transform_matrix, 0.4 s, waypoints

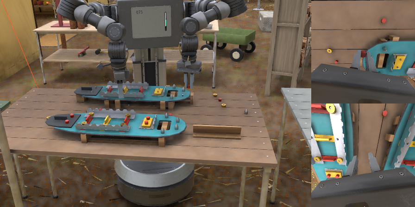R 518 -195 131, 0 0 -100, -100 -3 0, 32. L 473 136 129, 0 0 -100, -48 -88 0, 15. Base. Camera 2002 -195 734, -91 10 -41, 12 99 -3
right matrix: 0.027 -1.000 0.000 0.518 -1.000 -0.027 0.001 -0.195 -0.001 0.000 -1.000 0.131; gripper: 0.032
left matrix: 0.877 -0.481 0.001 0.473 -0.481 -0.877 0.000 0.136 0.001 -0.001 -1.000 0.129; gripper: 0.015
base: 0.000 0.000 0.000

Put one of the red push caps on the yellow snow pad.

right matrix: 0.028 -1.000 0.003 0.539 -1.000 -0.028 0.001 -0.209 -0.001 -0.003 -1.000 0.132
left matrix: 0.896 -0.443 0.000 0.383 -0.443 -0.896 -0.005 0.012 0.002 0.004 -1.000 0.129; gripper: 0.000
